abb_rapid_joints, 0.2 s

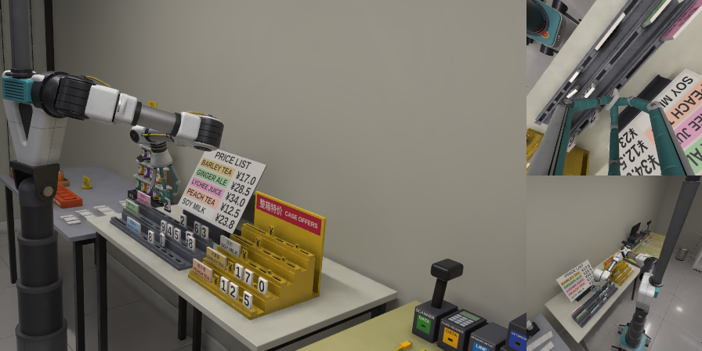R joints 73 39 -97 124 56 -83 92, 501 -78 172, 21 -1 -98, 98 -5 21, 4, tips 0 -12 199, 3 4 199, -6 4 198. Torso joints 528. Base. Camera -898 -1525 774, 79 56 -24, 59 -80 6
MoveAbsJ [72.7,39.4,-97.1,124.2,56.1,-82.9,91.6], vmax, fine, tool0;
g_MoveTo 3.6;
Set_thumb [0.0,-12.2,198.7];
Set_index [3.0,4.1,198.6];
Set_middle [-6.2,3.9,197.6];
Set_torso [527.8];
Set_base [0.0,0.0,0.0];

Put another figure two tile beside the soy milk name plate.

MoveAbsJ [75.1,49.2,-95.2,130.3,60.2,-83.0,87.7], vmax, fine, tool0;
g_MoveTo 0.0;
Set_thumb [0.0,-1.6,195.4];
Set_index [-7.7,-4.9,193.8];
Set_middle [3.1,-1.8,193.8];
Set_base [0.0,-0.2,0.0];
